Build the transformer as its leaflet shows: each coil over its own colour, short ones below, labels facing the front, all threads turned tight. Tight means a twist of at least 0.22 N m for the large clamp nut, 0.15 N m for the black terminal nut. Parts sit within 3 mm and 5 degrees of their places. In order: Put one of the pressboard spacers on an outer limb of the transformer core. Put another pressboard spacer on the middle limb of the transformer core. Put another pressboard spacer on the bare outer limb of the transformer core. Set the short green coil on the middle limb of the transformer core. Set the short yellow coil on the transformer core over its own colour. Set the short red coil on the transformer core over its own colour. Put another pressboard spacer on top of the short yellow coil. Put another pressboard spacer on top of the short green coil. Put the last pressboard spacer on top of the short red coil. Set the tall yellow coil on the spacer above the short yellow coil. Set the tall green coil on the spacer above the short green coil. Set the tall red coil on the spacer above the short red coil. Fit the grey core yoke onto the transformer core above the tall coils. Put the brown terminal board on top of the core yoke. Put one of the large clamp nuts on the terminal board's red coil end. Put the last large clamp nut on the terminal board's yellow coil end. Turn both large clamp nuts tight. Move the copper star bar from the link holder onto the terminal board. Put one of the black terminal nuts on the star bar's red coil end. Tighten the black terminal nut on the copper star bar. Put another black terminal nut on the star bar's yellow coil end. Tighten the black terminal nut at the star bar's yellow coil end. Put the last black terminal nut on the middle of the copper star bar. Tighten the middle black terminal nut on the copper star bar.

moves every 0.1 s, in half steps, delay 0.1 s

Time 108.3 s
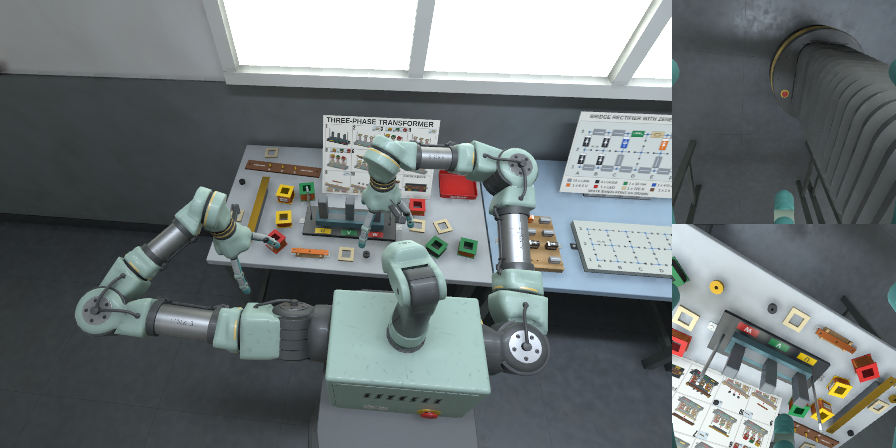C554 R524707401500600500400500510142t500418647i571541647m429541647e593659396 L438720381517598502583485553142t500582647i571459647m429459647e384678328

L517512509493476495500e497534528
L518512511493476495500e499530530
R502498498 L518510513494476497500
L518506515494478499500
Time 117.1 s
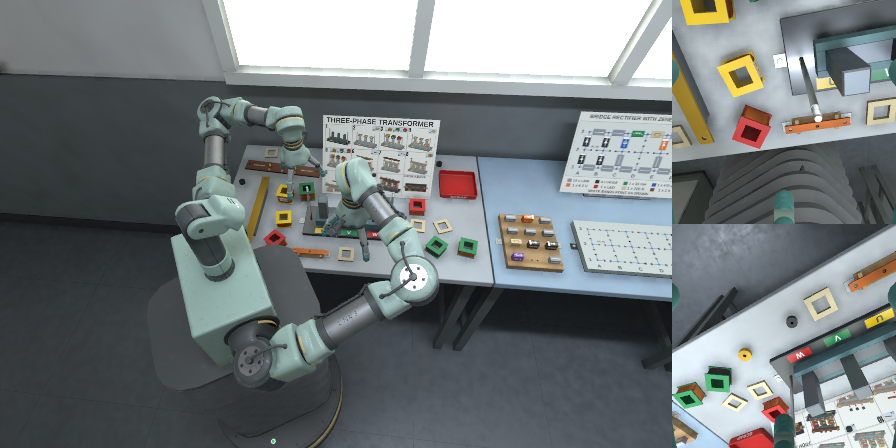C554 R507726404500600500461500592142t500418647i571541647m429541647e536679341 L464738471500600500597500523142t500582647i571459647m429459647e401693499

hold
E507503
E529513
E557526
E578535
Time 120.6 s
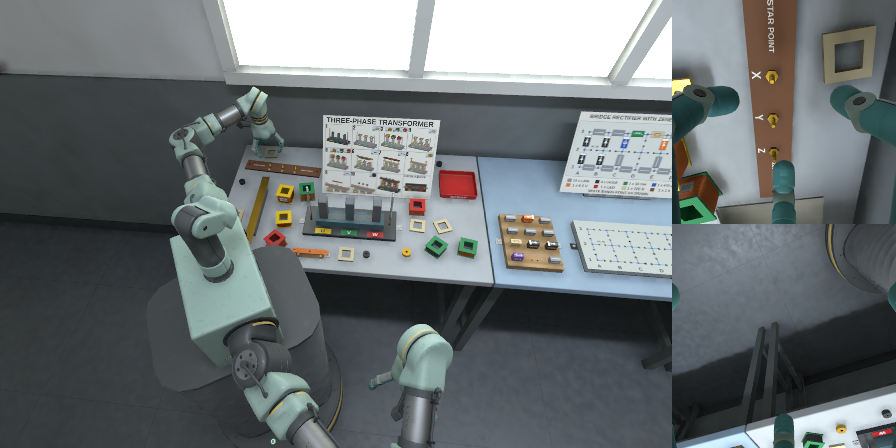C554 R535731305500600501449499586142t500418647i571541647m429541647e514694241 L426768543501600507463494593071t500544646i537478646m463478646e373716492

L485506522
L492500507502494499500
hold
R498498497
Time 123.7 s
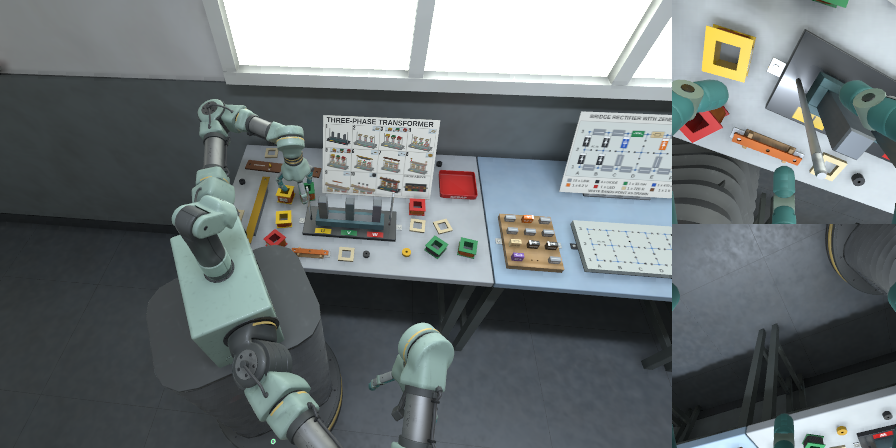C554 R535731304500600500449500586142t500418647i571541647m429541647e514694241 L466750467500600505566496575084t500550646i544475646m457475647e401696499

L598510389497530499500
L588528385496530500500
L583548388496530500500e658498462
L583562395496528500500e650514456
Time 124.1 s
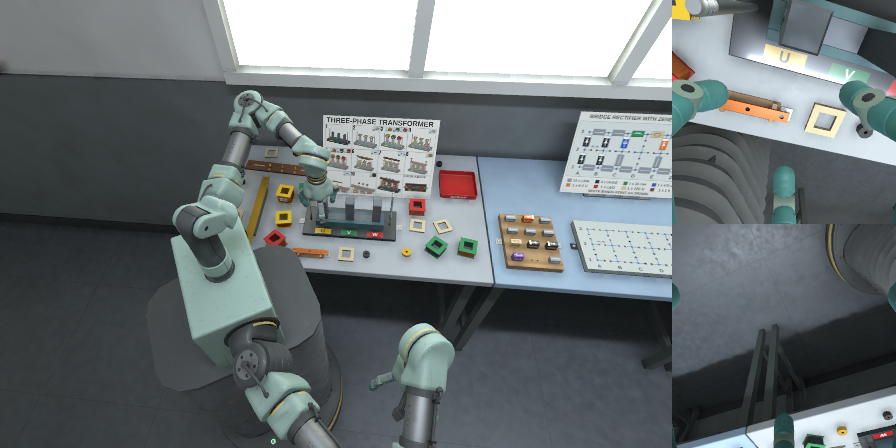C554 R535731304500600500449500586142t500418647i571541647m429541647e514694241 L483752447500600504580498560084t500550646i544475646m457475647e431687496

L583574404496528500500e641530449
L580578415494526501500
L567568432496522500500
L550552451497518499500
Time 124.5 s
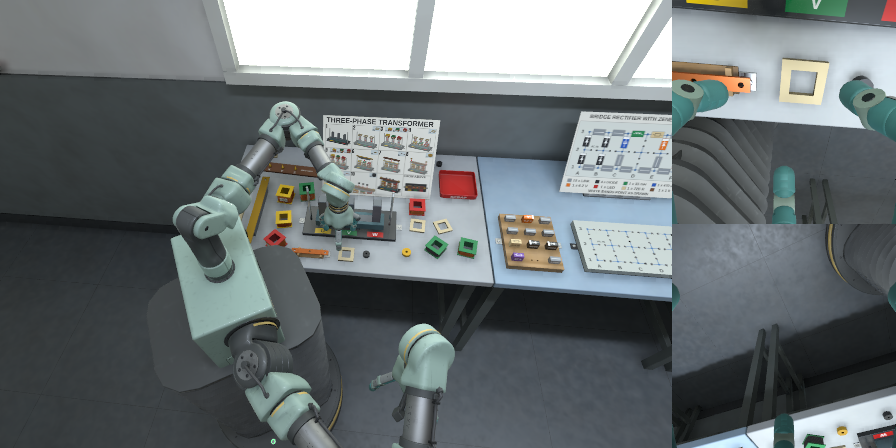C554 R535731304500600500449500586142t500418647i571541647m429541647e514694241 L498766430499600502589500545084t500550646i544475646m457475647e458691487

L528528472
hold
L501502497
hold
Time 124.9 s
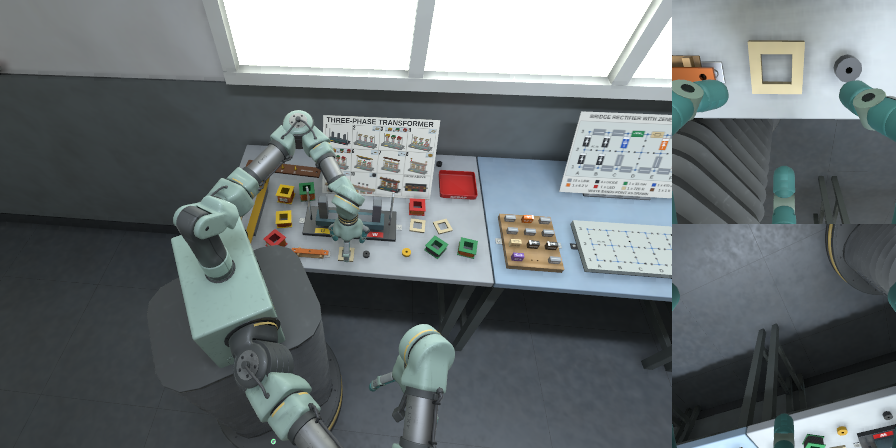C554 R535731304499600500449500586142t500418647i571541647m429541647e514694241 L504771425499600501592500539084t500550646i544475646m457475647e467696482

hold
L498498501
hold
L497498502
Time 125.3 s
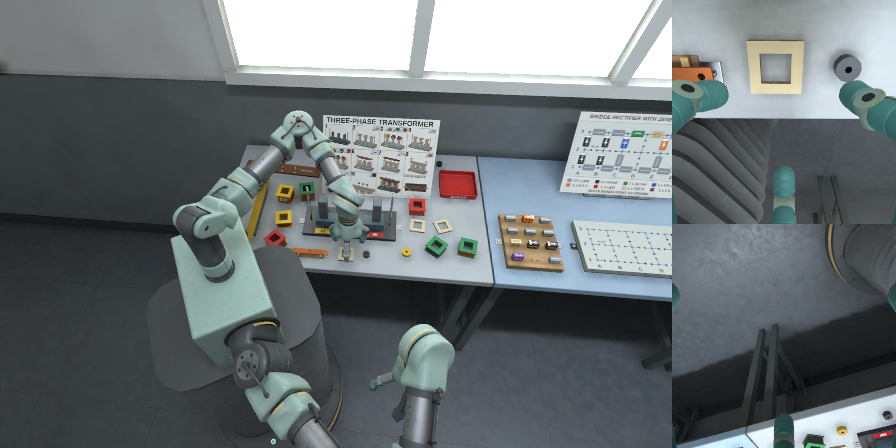C554 R535731304499600500449500586142t500418647i571541647m429541647e514694241 L504771425499600501592500539084t500550646i544475646m457475647e467696482

L496498505
hold
hold
hold
L493526504
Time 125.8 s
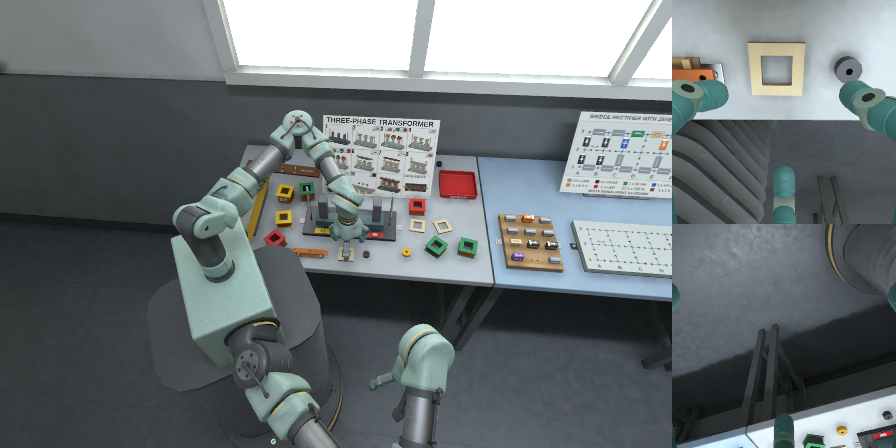C554 R535731304499600500449500586142t500418647i571541647m429541647e514694241 L504771425499600501592500539084t500550646i544475646m457475647e467696482

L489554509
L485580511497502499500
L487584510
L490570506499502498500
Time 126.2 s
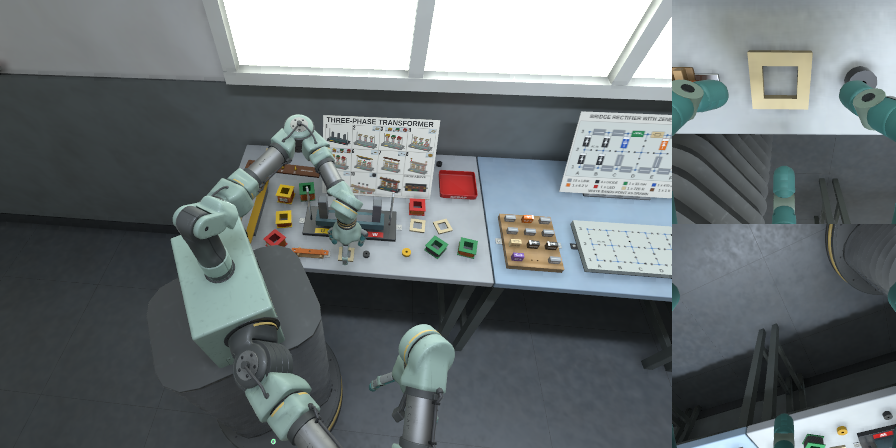C554 R535731304499600500449500586142t500418647i571541647m429541647e514694241 L502780426499600500592500539084t500550646i544475646m457475647e466702483

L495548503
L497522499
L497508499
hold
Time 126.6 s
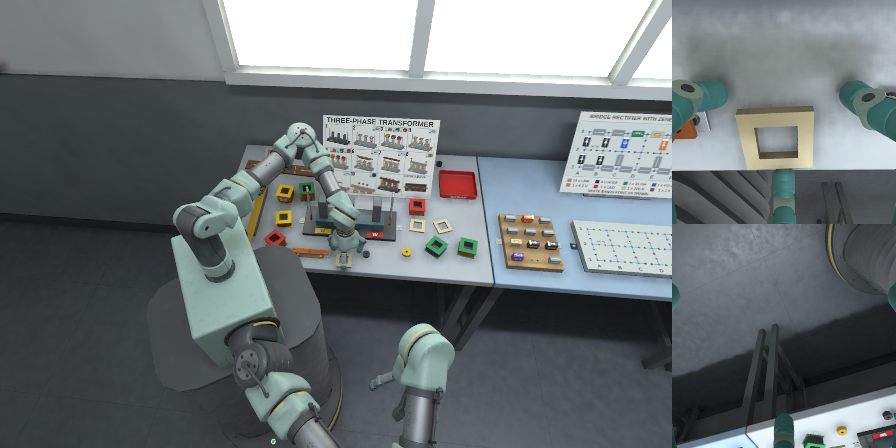C554 R535731304499600500449500586142t500418647i571541647m429541647e514694241 L502790427500600500592500538084t500550646i544475646m457475646e466709484

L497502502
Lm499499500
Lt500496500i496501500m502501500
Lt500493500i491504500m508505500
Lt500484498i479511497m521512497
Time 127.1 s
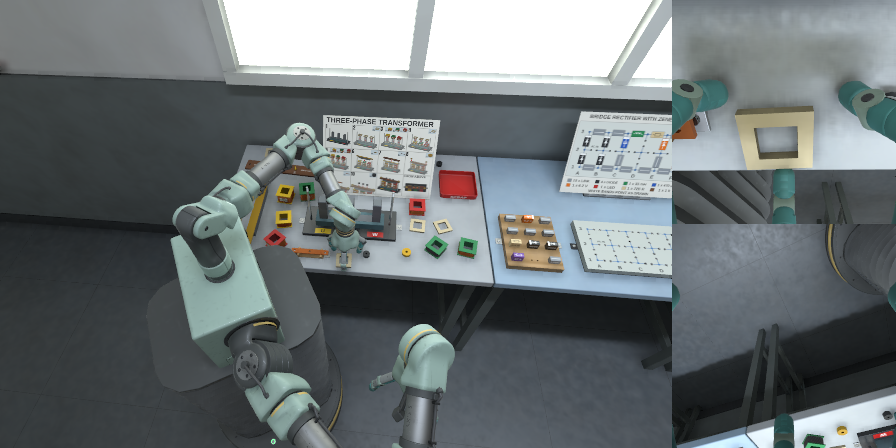C554 R535731304499600500449500586142t500418647i571541647m429541647e514694241 L502790427500600500592500538083t500548646i544475646m457475646e466709484

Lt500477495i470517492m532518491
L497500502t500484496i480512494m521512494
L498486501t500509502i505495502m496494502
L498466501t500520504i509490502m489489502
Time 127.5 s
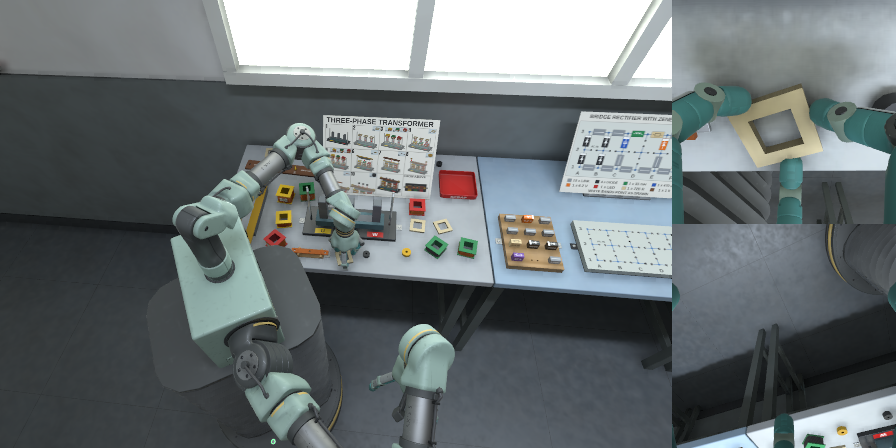C554 R535731304499600500449500586142t500418647i571541647m429541647e514694241 L501790427500600500592500538050t500528643i533486645m467488644e466709484

L498440501t500518503i510489502m488488502
L497450502t500507500i506494500m493493500
L498472501t500501500i501499500m500498500
hold
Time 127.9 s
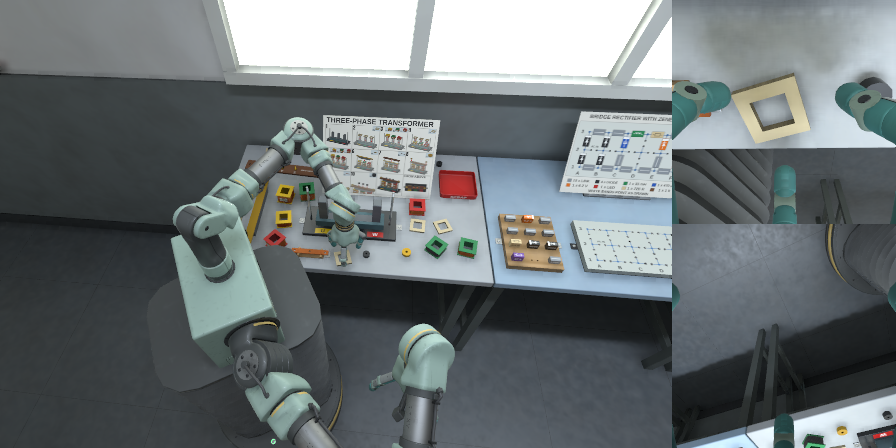C554 R535731304500600500449500586142t500418647i571541647m429541647e514694241 L501782427500600500592500538081t500547646i542475647m457475647e465704484

Li498501500
L498496501i499501500
L497482502500508500500m501501500
L496462500500516500500t500503500i502499500m498499500
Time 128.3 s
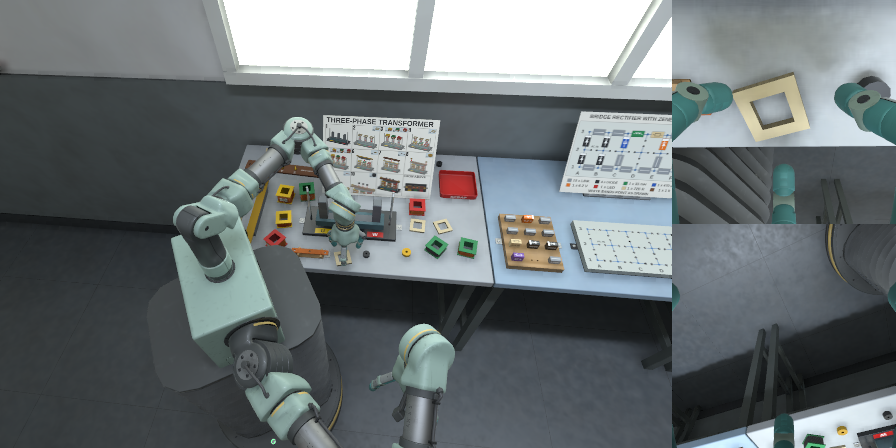C554 R535731304499600500449500586142t500418647i571541647m429541647e514694241 L502782427500600500593500538078t500547647i541476647m459476647e465703484

L497448499500526500500t500504500i503498500m497499500
L497446499500534500500
L494470501500538500500i502499500
L489504502500540500500
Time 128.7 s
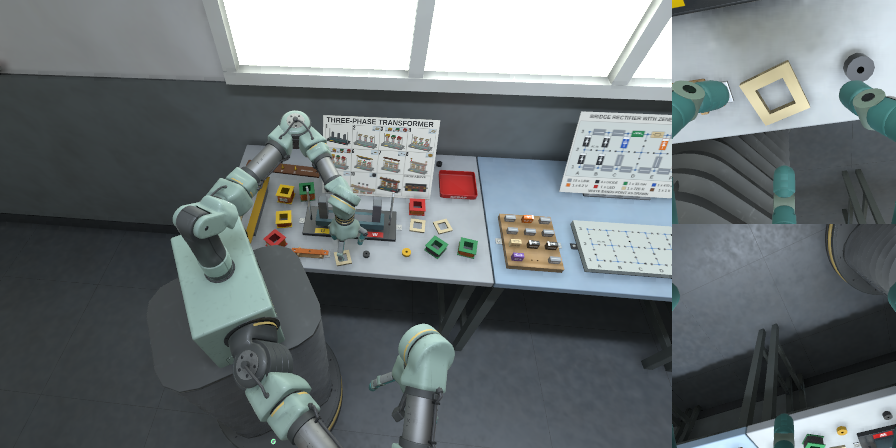C554 R535731304500600500449500586142t500418647i571541647m429541647e514694241 L501773427500600500598500521084t500550647i543475647m457475647e464697484

L484542504500548500500
L481564506500560500500
L482572508500560500500
L486566508500550500500
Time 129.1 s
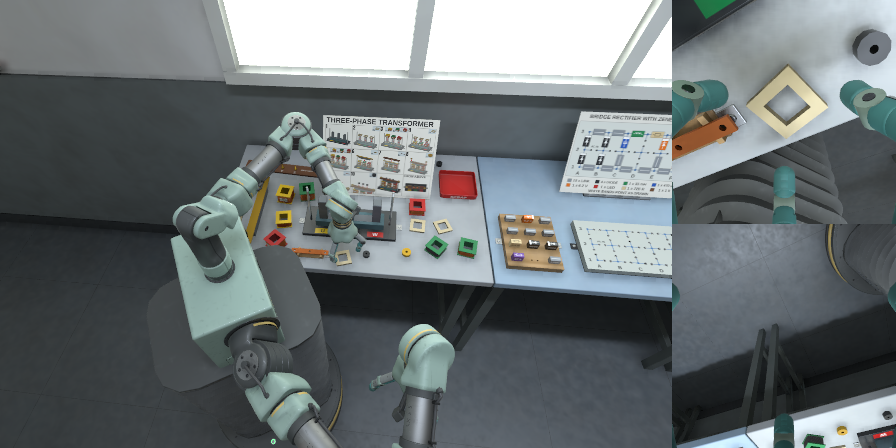C554 R535731304499600500449500586142t500418647i571541647m429541647e514694241 L499781428500600500599500488084t500550647i544475647m456475647e464699484

L492552507499534498500
L498536504499520498500
L498520501500510500500
hold
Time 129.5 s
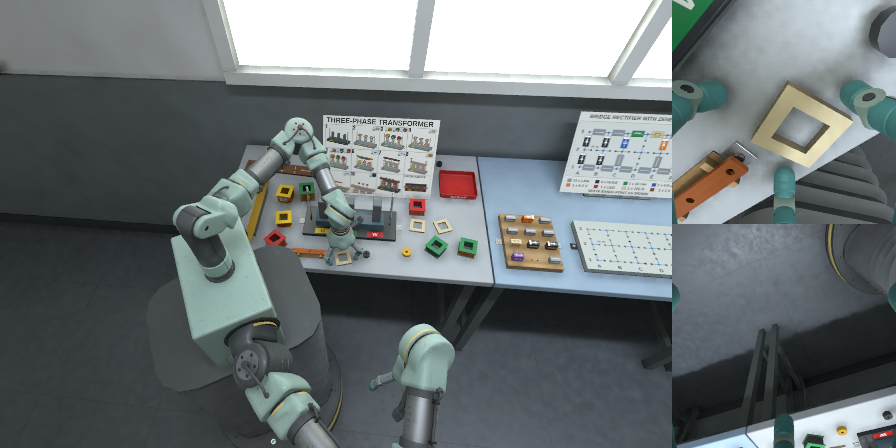C554 R535731304500600500449500586142t500418647i571541647m429541647e514694241 L498790429500600500595500467085t500550647i543474646m456475646e465704485

hold
Li500502500
Lm500499500
hold
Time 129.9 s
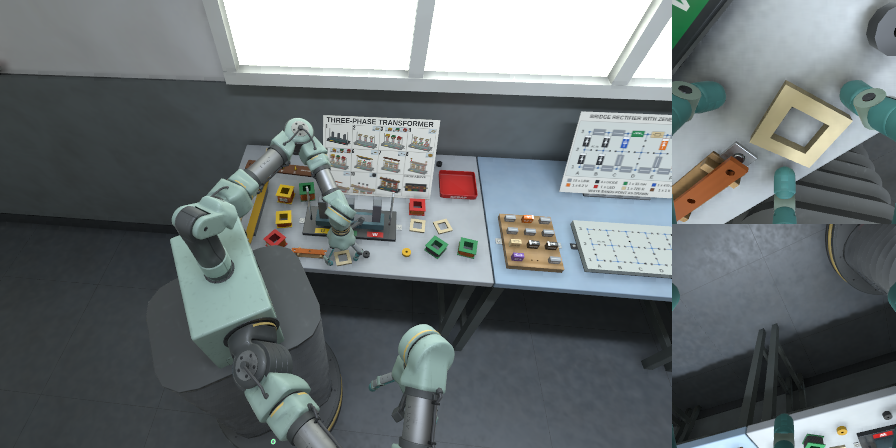C554 R535731304500600500449500586142t500418647i571541647m429541647e514694241 L498790429500600500594501466085t500550646i544473646m456475646e465704484

Li500503501m500499501
L497506502t500497500i498504501m503500501
Lt500489500i491507501m510505501
Lt500488500i490507500m511506500
Lt500488500i490507500
Lt500488500i490506500m511506500
